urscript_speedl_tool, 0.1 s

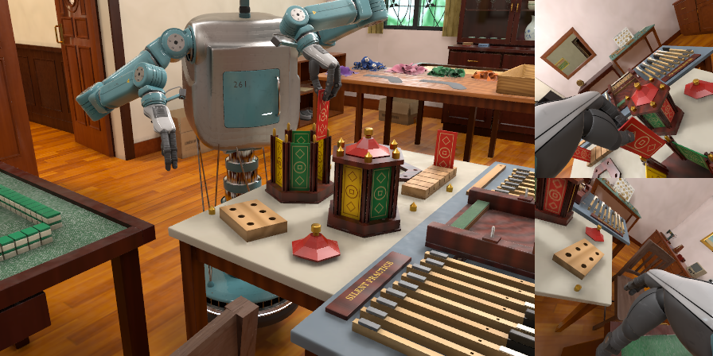R -262 394 1236, 0 100 0, 35 0 -94, 96, tips 15 -12 123, 21 106 124, 4 106 125. L 149 254 1337, 1 99 -11, -80 7 59, 0, tips 15 -40 124, 21 -54 126, 4 -54 126. Base. Camera 544, 0 34 94, 100 1 0

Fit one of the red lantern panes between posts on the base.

speedl(in_tool([0.000, 0.000, 0.000, 0.00, 0.00, 0.00]), a=5) # right
rq_move(0) # right
set_thumb([0.000, 0.000, 0.000]) # right
set_index([0.000, 0.000, 0.000]) # right
set_middle([0.000, 0.000, 0.000]) # right
speedl(in_tool([0.015, 0.005, 0.024, -0.02, -0.11, 0.01]), a=5) # left
rq_move(255) # left
set_thumb([0.000, 0.000, 0.000]) # left
set_index([0.000, 0.000, 0.000]) # left
set_middle([0.000, 0.000, 0.000]) # left
set_base([0.000, 0.000, 0.00])
